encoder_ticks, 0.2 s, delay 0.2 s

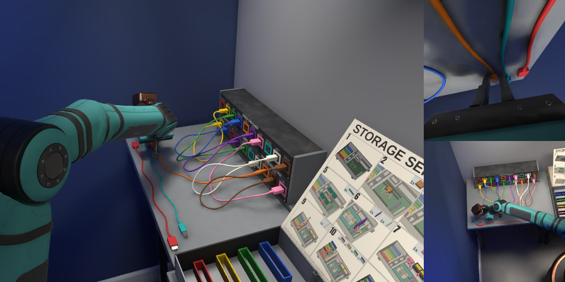R joints 0 16 96 44 36 -65, 927 94 18, 58 41 -70, -58 82 0, 21. Camera -97 -401 641, 85 23 -48, 27 -96 2
2047,2233,3145,2554,2458,1311,21

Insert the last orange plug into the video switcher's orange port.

2046,2234,3146,2555,2457,1310,0
